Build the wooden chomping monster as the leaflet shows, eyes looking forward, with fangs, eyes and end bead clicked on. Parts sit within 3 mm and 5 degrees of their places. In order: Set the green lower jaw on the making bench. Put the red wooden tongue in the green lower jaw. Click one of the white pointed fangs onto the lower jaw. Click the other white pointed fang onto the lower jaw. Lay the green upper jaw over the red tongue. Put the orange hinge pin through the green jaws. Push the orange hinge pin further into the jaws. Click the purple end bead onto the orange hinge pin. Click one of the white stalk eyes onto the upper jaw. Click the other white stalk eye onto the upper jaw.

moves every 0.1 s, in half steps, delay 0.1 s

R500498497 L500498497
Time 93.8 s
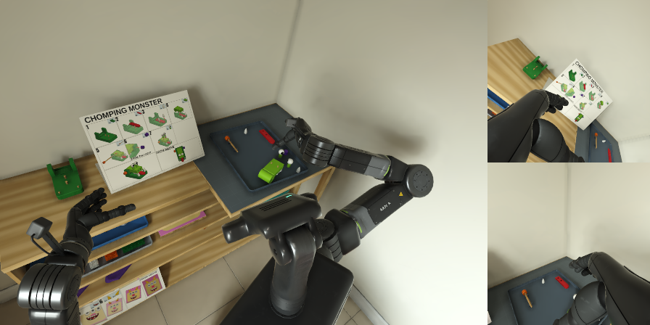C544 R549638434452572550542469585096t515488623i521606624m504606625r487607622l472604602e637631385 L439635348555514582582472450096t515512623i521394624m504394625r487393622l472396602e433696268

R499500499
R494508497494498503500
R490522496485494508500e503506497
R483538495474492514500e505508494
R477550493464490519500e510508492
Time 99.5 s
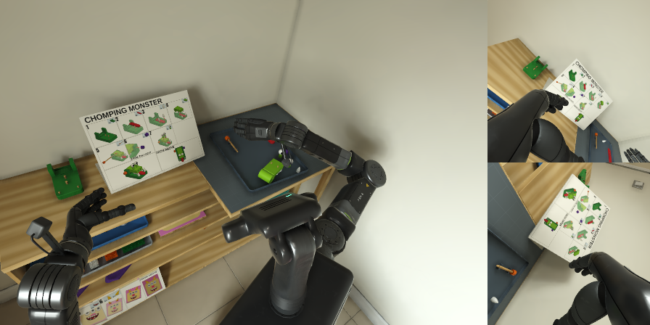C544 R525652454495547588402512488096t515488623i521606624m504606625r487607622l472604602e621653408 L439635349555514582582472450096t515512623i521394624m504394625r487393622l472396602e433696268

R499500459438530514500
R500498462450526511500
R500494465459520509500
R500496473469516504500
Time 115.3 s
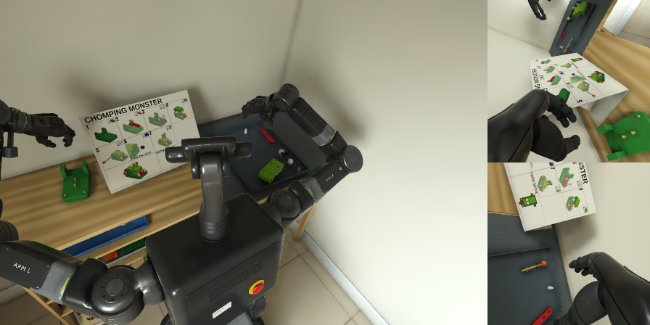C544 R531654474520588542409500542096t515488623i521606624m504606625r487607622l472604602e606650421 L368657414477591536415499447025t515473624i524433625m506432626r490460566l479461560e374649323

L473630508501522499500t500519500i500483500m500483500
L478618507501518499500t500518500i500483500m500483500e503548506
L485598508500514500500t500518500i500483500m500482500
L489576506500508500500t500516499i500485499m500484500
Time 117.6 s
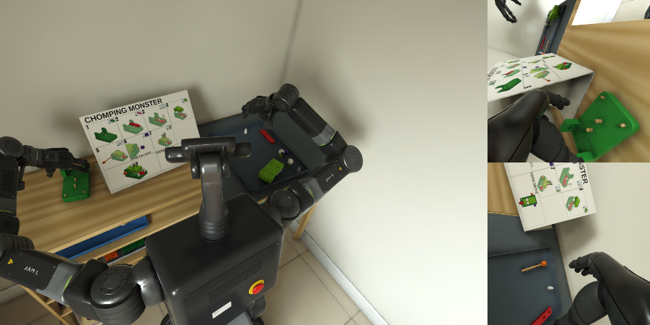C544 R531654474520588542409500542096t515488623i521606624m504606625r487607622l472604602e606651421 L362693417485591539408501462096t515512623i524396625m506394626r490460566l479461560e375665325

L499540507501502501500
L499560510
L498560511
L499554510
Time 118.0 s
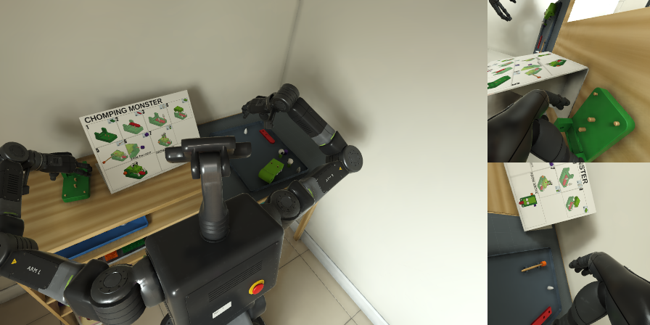C544 R531654474520588542409500542096t515488623i521606624m504606625r487607622l472604602e606651421 L362701419484590540407500463096t515512623i524396625m506394626r490460566l479461560e376668326

L500542508
L500532503
L499524501
L500512500
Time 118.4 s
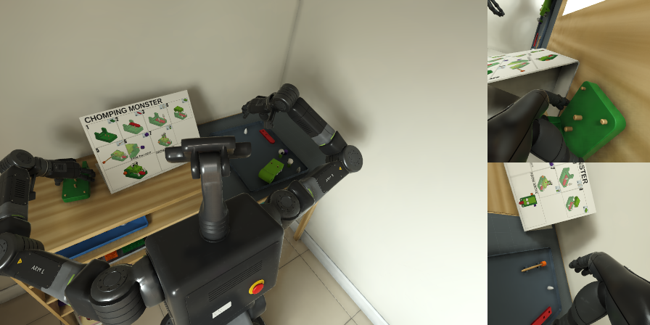C544 R531654474520588542409500542096t515488623i521606624m504606625r487607622l472604602e606651421 L362709421484590540407500463096t515512623i524396625m506394626r490460566l479461560e378672327

Le499494501
L500500497499500501500
Li500498500
hold
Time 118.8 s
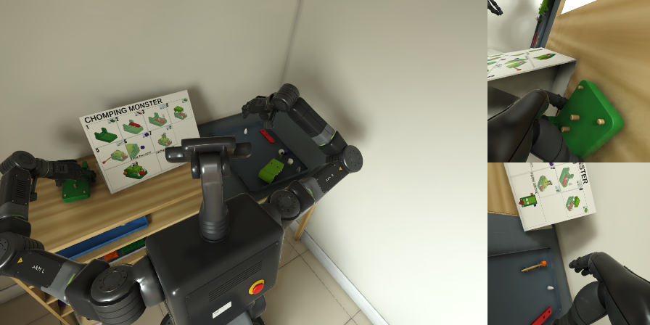C544 R531654474520588542409500542096t515488623i521606624m504606625r487607622l472604602e606651421 L362711421484591539407500463096t515512623i524395625m506394626r490460566l479461560e378672327

hold
hold
Lt500492502i500509502m500503500
Lt500491502i500510502m500504500
Lt500492501i500509501m500504500
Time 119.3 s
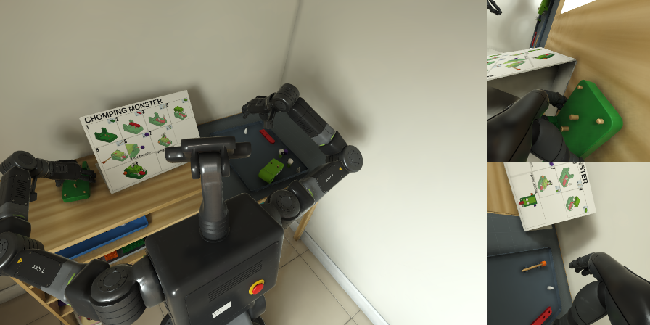C544 R531654474520588542409500542096t515488623i521606624m504606625r487607622l472604602e606651421 L362711421484591539407500463096t515511623i524396624m506395626r490460566l479461560e377672327

Lt500496500i499500500m500504500
Lt500502500i500498500m500504500
Lm500504500
Lm500504500
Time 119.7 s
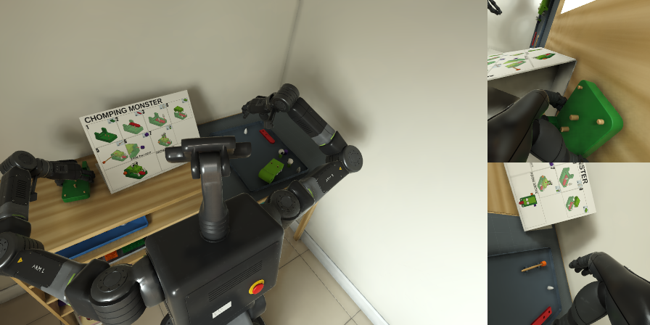C544 R531654474520588542409500542096t515488623i521606624m504606625r487607622l472604602e606651421 L362711421484591539407500463088t515504624i524401625m506400626r490460566l479461560e377672327

Lt500501500m500504500
Lt500494501i500504501m500503500
Lt500482503i499510502m500508500r500500497l500499498
Lt501471502i499515502m500514499l501500497
Lt501471501i499515502m500515499r500500497l501500497
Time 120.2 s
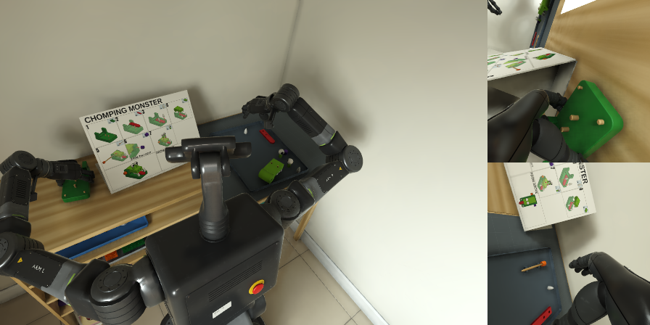C544 R531654474520588542409500542096t515488623i521606624m504606625r487607622l472604602e606651421 L362711421484591539407500463087t515504625i524401626m506403625r490460565l479461559e377672327

Li499515502m500516499r500500497l501499497
Ll501500497
Li499515502r500500497l500500498
Lr500499497l500500498
hold
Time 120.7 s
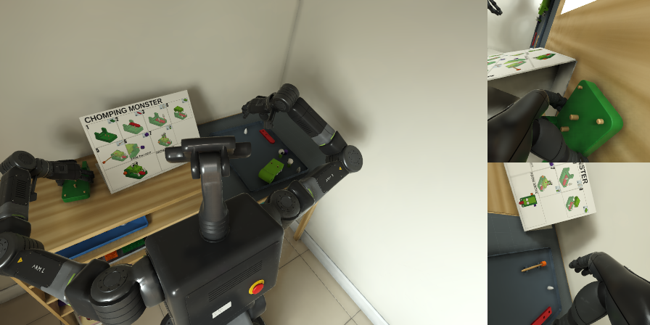C544 R531654474520588542409500542096t515488623i521606624m504606625r487607622l472604602e606651421 L362711421484591539407500463083t515501626i524402626m506403625r490460560l479461554e377672327

Lt500474501r500499497l500499498
L500482497
L501458496
L505432491501498501500r500499499l500499499
L512420481
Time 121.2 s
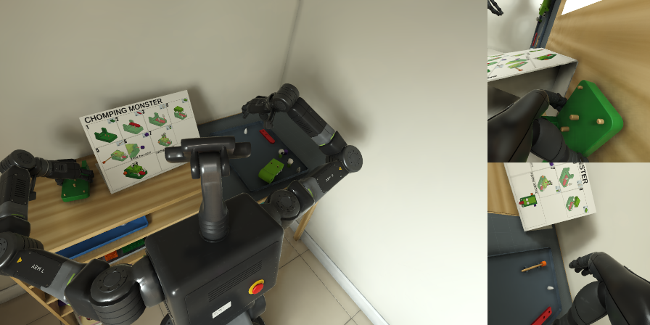C544 R531654474520588542409500542096t515488623i521606624m504606625r487607622l472604602e606651421 L362708421484591539407500463083t515501626i524403626m506404625r490459557l479460552e377671327

L524412465500496500500
L537406444500494500500r500499499l500499499
L546402431501494499500e479470425
L552402423501494499500e482466422
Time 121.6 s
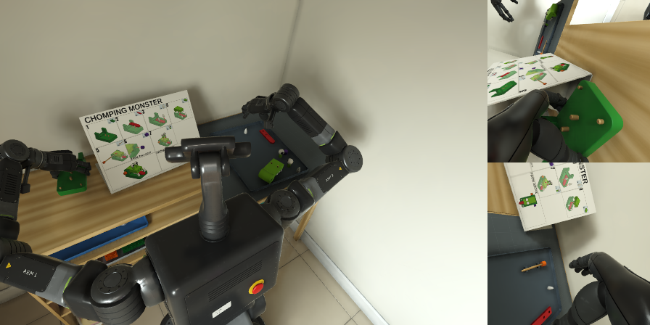C544 R531654474520588542409500542096t515488623i521606624m504606625r487607622l472604602e606651421 L366693415482590539408499460083t515501625i524403626m506404625r490458556l478459551e374666320

L554402420500494497500
L556402421499492499500
L567406429499492499500
L582410439499492499500
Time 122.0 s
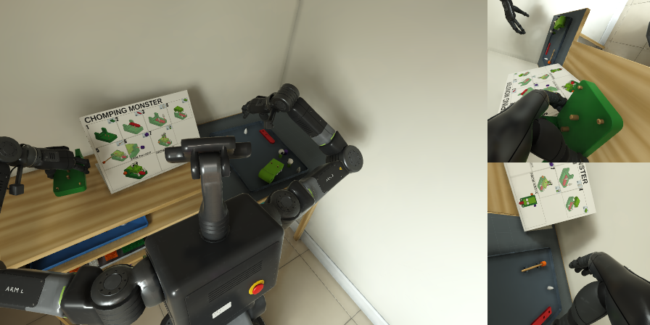C544 R531654474520588542409500542096t515488623i521606624m504606625r487607622l472604602e606650421 L376675401481590538410500456083t515501626i524403626m506404625r490457556l478458551e372660306

L600424458500494497500
L612436480501494499500e500468506
L625458503500494500500
L628474519500494500500
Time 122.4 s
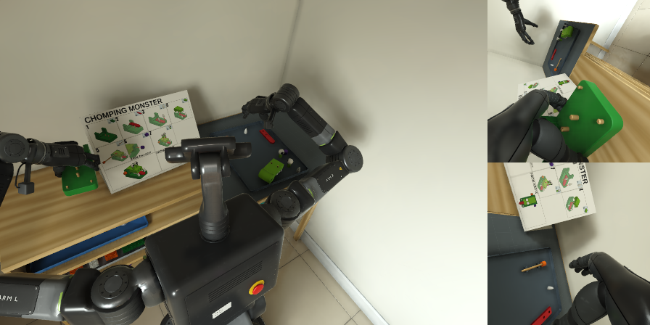C544 R531654473520588542409500542096t515488623i521606624m504606625r487607622l472604602e606650421 L393660393479590537412500452083t515501626i524403626m506404625r490457556l478458551e372655301

L626506531499494499500
L615532537501494499500
L594568539501494499500e507514552
L568592538501494499500
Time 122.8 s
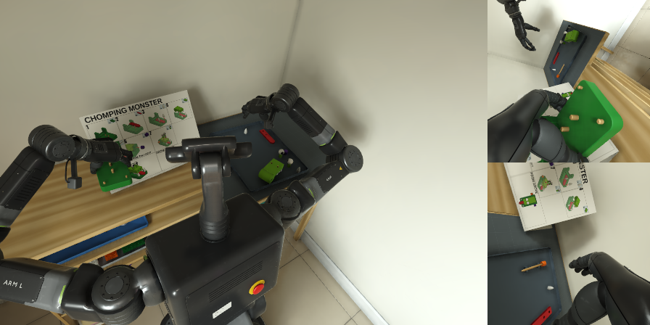C544 R531654474520588542409500542096t515488623i521606624m504606625r487607622l472604602e606650421 L417660398477591536415499448083t515501626i524403626m506404625r490457556l478458551e372652312

L544608535501494499500
L528612531501494499500
L515594525500494500500
L509572517
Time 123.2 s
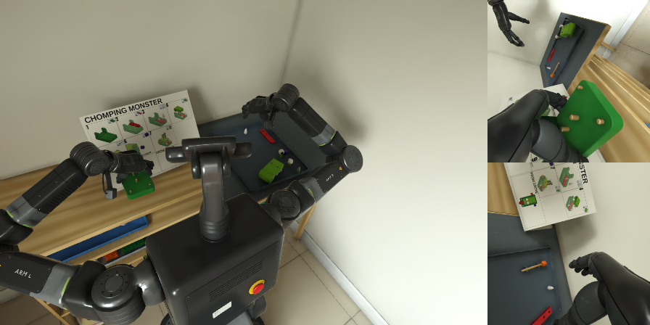C544 R531654474520588542409500542096t515488623i521606624m504606625r487607622l472604602e605650421 L426677405476591535416500445083t515501625i524403626m506404625r490457556l478458551e373659319

L506540508
L501516501
hold
Lt499474501i500514502
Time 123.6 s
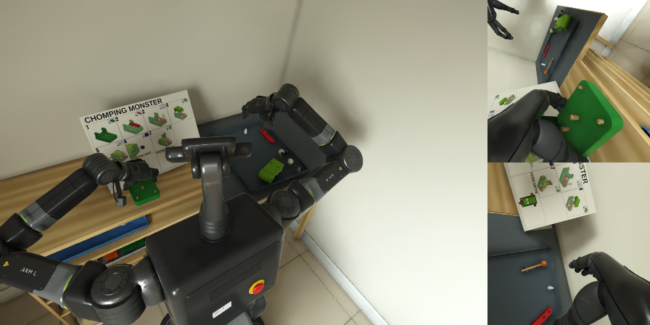C544 R531654474520588542409500542096t515488623i521606624m504606625r487607622l472604602e606650421 L429690409476591534418500443083t515501625i524403626m506404625r490457556l478458551e374665320

hold
hold
hold
B499496502
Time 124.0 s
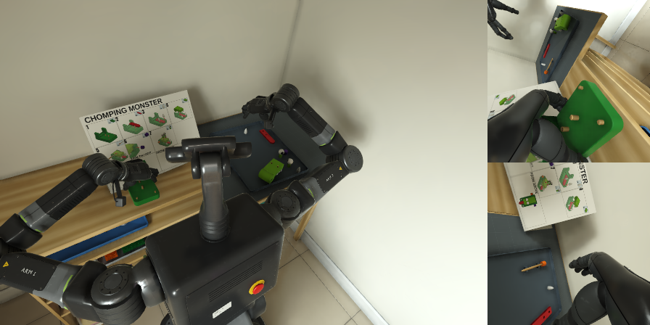C544 R531654474520588542409500542096t515488623i521606624m504606625r487607622l472604602e606650421 L428690409476591534418500443083t515501625i525403626m506403625r490457556l478458551e374665320

B496487505
B492474511
L508496500501498501500 B489461516
B486451520
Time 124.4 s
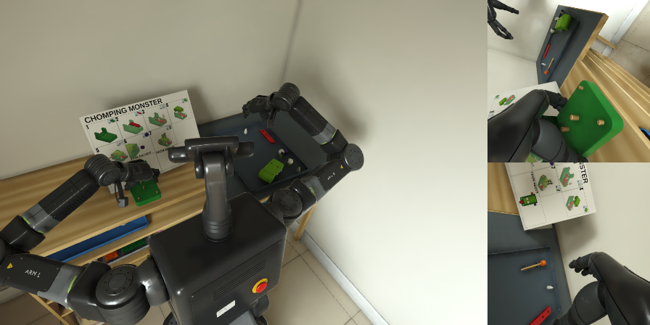C544 R532654475520588543409500541096t515488623i521606624m504606625r487607622l472604602e609650424 L431690408476591534419500442083t515502625i525403626m506403625r490457556l478458551e379665320

B484444522
B483439525
B483437526
B483437526
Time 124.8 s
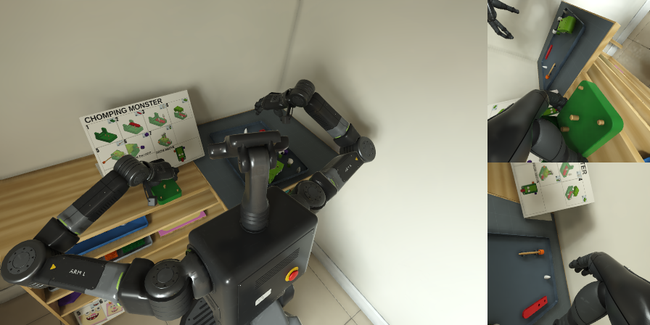C544 R544654483517588544407500536096t515488623i521606624m504606625r487607622l472604602e624650438 L446690411473590533422500437083t515502625i525403626m506403625r490457556l478458551e401665319

Lt501474501 B484441524
B485447522
B487455518
B490466514
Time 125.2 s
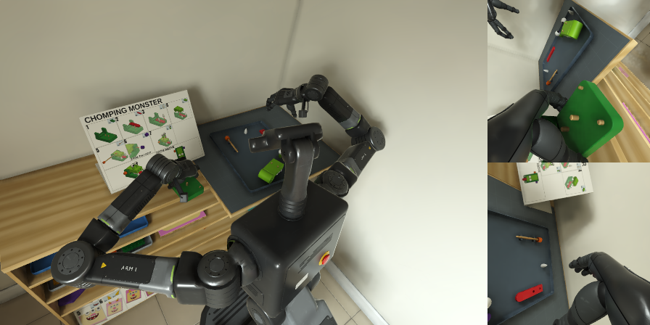C544 R558654496513588545404500529096t515488623i521606624m504606625r487607622l472604602e639650455 L466690417470590531428499431083t515502625i525403626m506404625r490457556l478458551e426665321

B494478509
B497491504
hold
hold
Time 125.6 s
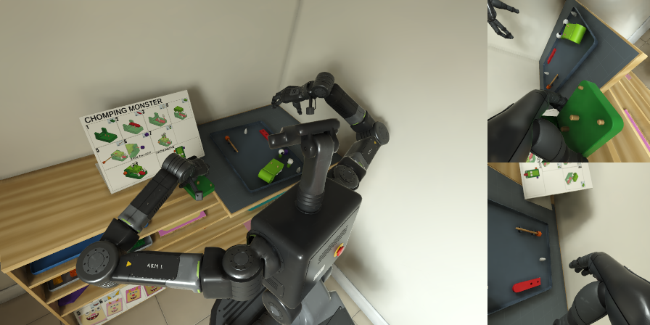C544 R563654501512588545403500526096t515488623i521606624m504606625r487607622l472604602e645650463 L474690419469590530430499429083t515502625i525403626m506404625r490457556l478458551e436665321

hold
hold
hold
hold
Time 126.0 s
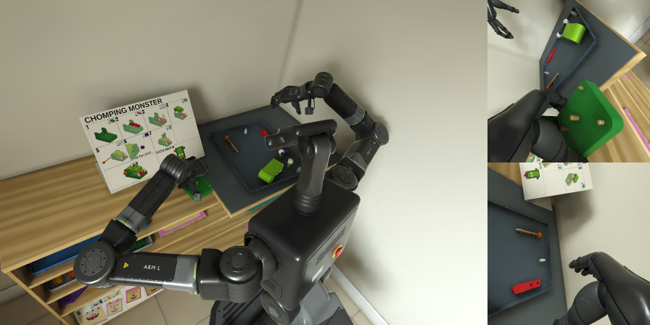C544 R563654500512588545403500526096t515488623i521606624m504606625r487607622l472604602e645650462 L473690418470590530430500429083t515502625i525403626m506404625r490457556l478458551e435665322

Lt502474501m499516500
hold
hold
hold
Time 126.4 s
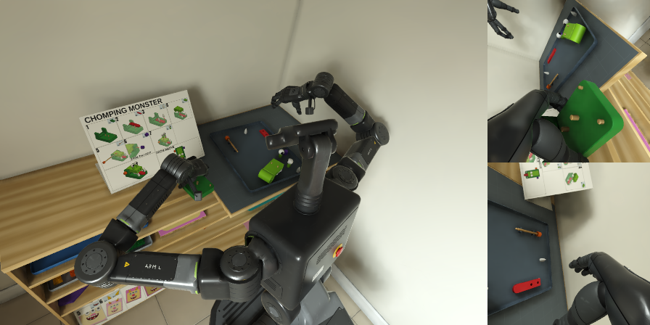C544 R563654501512588545403500526096t515488623i521606624m504606625r487607622l472604602e645650462 L473690418470590530430500429083t516502625i524403626m506404626r490457556l478458551e436665322

L511506521500504500500
L524516548500508500500
L536528582500512500500
L546534604501514499500
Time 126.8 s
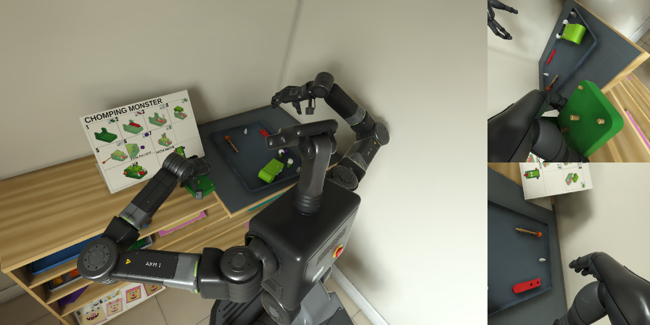C544 R563654500512588545403500526096t515488623i521606624m504606625r487607622l472604602e645650462 L475691422470591530428500431083t516502625i524403626m506404626r490457556l478458551e436666326

L554540616501516499500
L555542618501516499500t499473501
L552538609503516500500
L544534594503514500500e545512587
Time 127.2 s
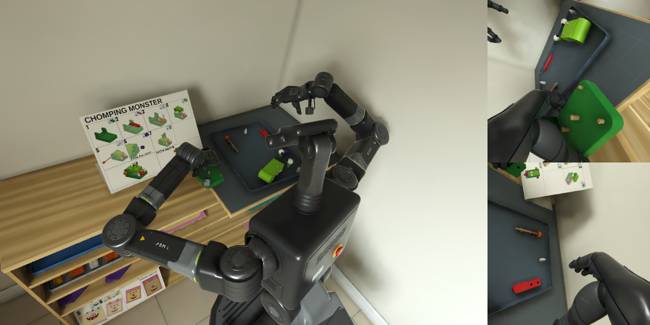C544 R563654501512588545403500526096t515488623i521606624m504606625r487607622l472604602e645650462 L484699444474591533422500438083t516502625i524403626m506404626r490457556l478458551e442670347

L531532566503510500500
L517530537503506500500
L508532515
L502530504
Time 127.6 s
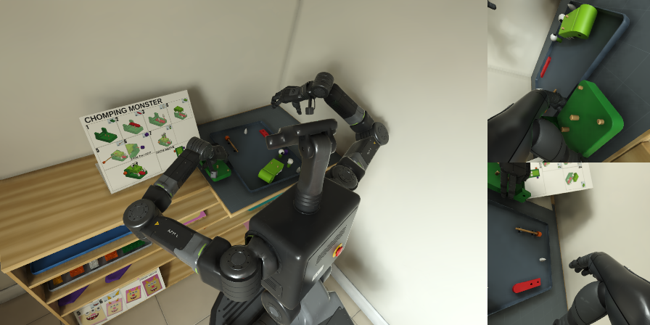C544 R563654501512588545403500526096t515488623i521606624m504606625r487607622l472604602e645651462 L490705458477591535418500443083t516502625i524403626m506404626r490457556l478458551e449673360

L501518499
L500506497
hold
hold
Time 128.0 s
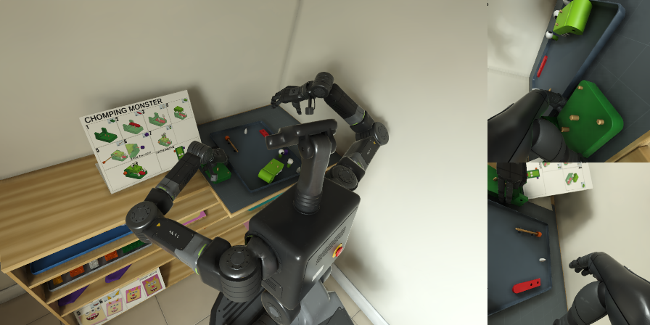C544 R563654501512588545403500526096t515488623i521606624m504606625r487607622l472604602e645651462 L491711459477590536417501444083t515502625i524403626m506404626r490457556l478458551e450676360

Lt500487502i500507501m500508500
Lt501500500i500501500m500501500
Lt500501500i500499500m500499500
Lt500501500i500498500m500498500
Lt500501500i500498500m500498500
Lt500501500m500497500
Lt500505499i500496499m500493500r500500503l500501503
Lt500506498i499495498r500501504
